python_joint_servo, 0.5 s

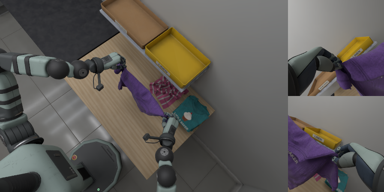R joints 92 57 109 108 49 14 -42, 587 -142 1207, 27 53 -81, 94 6 35, 0, tips 16 44 100, 23 49 106, 4 47 104, -10 43 102. L joints 146 40 59 109 47 15 -24, 585 146 1301, 47 -16 -87, -87 5 -49, 0, tips 12 -32 106, 18 -43 106, 4 -42 106, -10 -39 102. Torso joints 818. Base. Camera 378 -163 1963, 26 20 -95, 74 -67 6
right.servo_j([1.610, 0.987, 1.904, 1.878, 0.847, 0.248, -0.740])
right.gripper.move(0.000)
right.move_thumb(0.016, 0.044, 0.100)
right.move_index(0.023, 0.049, 0.106)
right.move_middle(0.004, 0.047, 0.104)
right.move_ring(-0.010, 0.043, 0.102)
left.servo_j([2.544, 0.703, 1.027, 1.909, 0.823, 0.269, -0.420])
left.gripper.move(0.000)
left.move_thumb(0.012, -0.032, 0.106)
left.move_index(0.018, -0.043, 0.106)
left.move_middle(0.004, -0.042, 0.106)
left.move_ring(-0.010, -0.039, 0.102)
torso.move(0.818)
base.move(0.000, 0.000, 0.000)

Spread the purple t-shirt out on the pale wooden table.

right.servo_j([1.811, 0.937, 1.901, 1.812, 1.019, 0.200, -0.791])
right.move_thumb(0.016, 0.059, 0.091)
right.move_index(0.017, 0.031, 0.098)
right.move_middle(0.004, 0.041, 0.101)
left.servo_j([2.515, 0.770, 1.020, 1.867, 0.731, 0.146, -0.557])
left.move_thumb(0.017, -0.067, 0.086)
left.move_index(0.015, -0.021, 0.095)
left.move_middle(0.004, -0.030, 0.100)
left.move_ring(-0.010, -0.038, 0.102)
